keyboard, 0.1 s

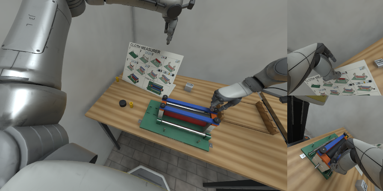R 354 400 278, 0 100 0, -100 0 6, 9, tips 16 34 133, 17 69 135, 7 48 68, -11 47 60. L 149 201 621, 0 100 0, -35 0 -94, 24, tips 14 -23 134, 16 -79 136, 7 -47 80, -11 -43 71. Base. Camera 543, 0 73 68, 100 0 0

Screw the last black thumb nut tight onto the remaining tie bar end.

R> e6 x9 L> x1
